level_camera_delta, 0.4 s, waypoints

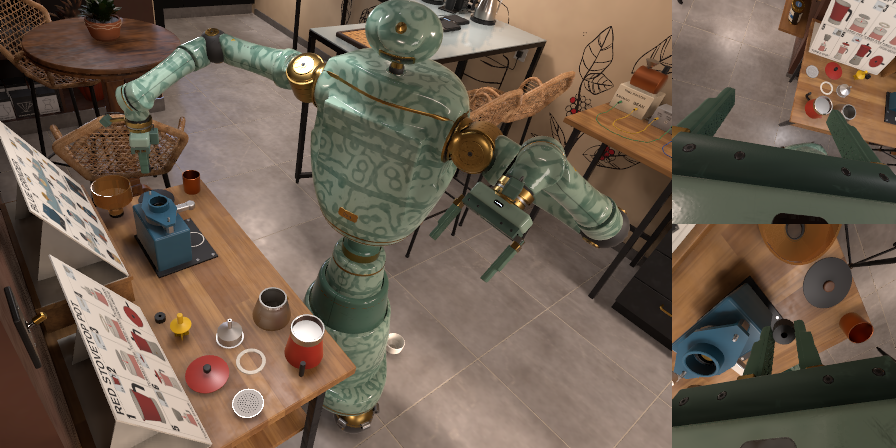R -439 795 1132, 0 100 0, -25 0 97, 25. L 301 541 610, -53 75 -40, -64 -4 77, 110. Base. Camera 1005, 9 63 77, 99 -14 0

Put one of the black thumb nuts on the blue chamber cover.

R504473464500430500490 L500500500 B500500500
